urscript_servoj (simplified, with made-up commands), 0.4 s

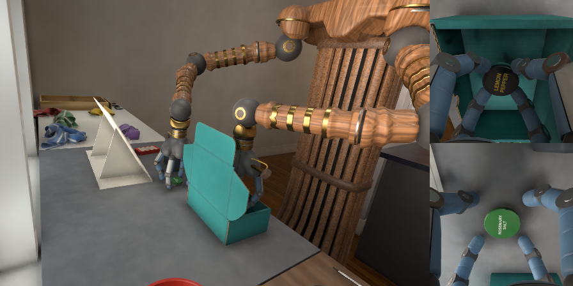R joints 45 76 -115 98 71 -68 -74, 642 -210 879, 0 0 -100, -69 72 0, 90, tips 0 -55 179, 55 0 179, 0 55 179, -55 0 179. L joints 40 67 -103 107 64 -85 -66, 593 97 933, -1 0 -100, 73 68 0, 49, tips 0 33 179, 34 0 178, 0 -36 178, -35 0 178. Torso joints 476. Base. Camera 1061 598 1323, -57 -77 -29, -82 56 11
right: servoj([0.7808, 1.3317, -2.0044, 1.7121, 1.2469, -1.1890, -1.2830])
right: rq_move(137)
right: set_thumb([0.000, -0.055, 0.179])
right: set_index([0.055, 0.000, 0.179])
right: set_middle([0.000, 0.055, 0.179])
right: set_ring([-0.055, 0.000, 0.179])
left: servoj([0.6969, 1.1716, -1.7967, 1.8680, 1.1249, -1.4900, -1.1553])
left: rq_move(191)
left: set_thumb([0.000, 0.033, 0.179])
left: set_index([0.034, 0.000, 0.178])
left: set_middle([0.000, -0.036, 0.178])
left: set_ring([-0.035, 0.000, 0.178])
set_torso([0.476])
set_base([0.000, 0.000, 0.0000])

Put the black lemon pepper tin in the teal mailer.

right: set_middle([0.000, 0.055, 0.178])
left: servoj([0.6971, 1.1319, -1.8533, 1.8123, 1.0692, -1.4237, -1.1760])
left: rq_move(210)
left: set_thumb([0.000, 0.021, 0.173])
left: set_index([0.019, -0.001, 0.172])
left: set_middle([-0.001, -0.018, 0.170])
left: set_ring([-0.019, 0.000, 0.170])
set_base([0.000, 0.000, -0.0002])
